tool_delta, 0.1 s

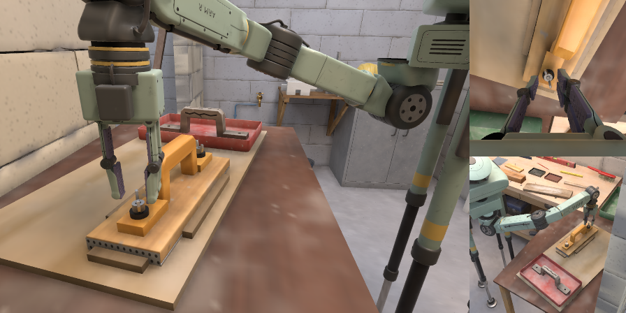R -130 179 331, -1 100 0, 100 1 8, 34. Base. Camera 1169, 1 38 93, 100 -2 0

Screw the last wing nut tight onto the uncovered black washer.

R505505468502499497500 B500500500
